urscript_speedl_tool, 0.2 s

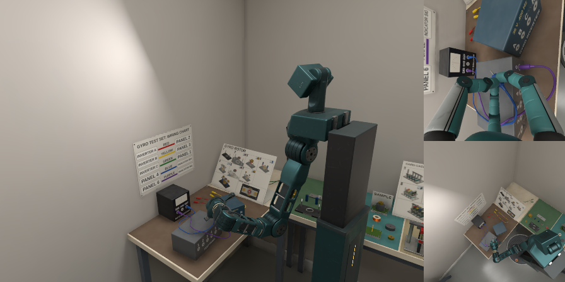R -26 720 1077, -18 68 71, 16 73 -66, 0, tips 0 1 142, 10 6 150, -10 6 149. Base. Camera 867, -1 31 95, 100 4 0

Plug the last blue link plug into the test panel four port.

speedl(in_tool([0.010, 0.071, -0.049, 0.00, -0.51, -0.48]), a=5)
rq_move(212)
set_thumb([0.000, 0.000, 0.000])
set_index([0.000, 0.000, 0.000])
set_middle([0.000, 0.000, 0.000])
set_base([0.000, 0.000, 0.00])
